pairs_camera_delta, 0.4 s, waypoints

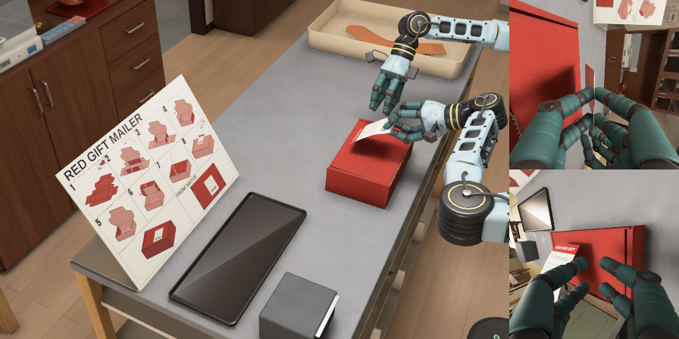R 327 -162 1406, -36 93 11, 42 6 90, 11, tips 19 -14 131, 19 14 131, -19 14 131, -19 -14 131. L 330 -109 1303, -80 6 60, -39 -82 -42, 0, tips 19 6 131, 19 -5 131, -19 -6 130, -19 5 131. Base. Camera 1764, -1 -77 -64

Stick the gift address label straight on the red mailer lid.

R: position x=-4 y=+4 z=-4 rotation rx=-0.1 ry=+0.0 rz=+0.0 grip=+1 thumb thumb_x=+0 thumb_y=+0 thumb_z=+0 index index_x=+0 index_y=+0 index_z=+0 middle middle_x=+0 middle_y=+0 middle_z=+0 ring ring_x=+0 ring_y=+0 ring_z=+0 | L: position x=+3 y=+26 z=+27 rotation rx=-3.9 ry=+4.0 rz=-6.1 grip=+1 thumb thumb_x=+0 thumb_y=-12 thumb_z=-6 index index_x=+0 index_y=+20 index_z=-11 middle middle_x=+0 middle_y=+16 middle_z=-10 ring ring_x=+0 ring_y=-19 ring_z=-11 | base forward=+0 left=+0 turn_left=+0.0
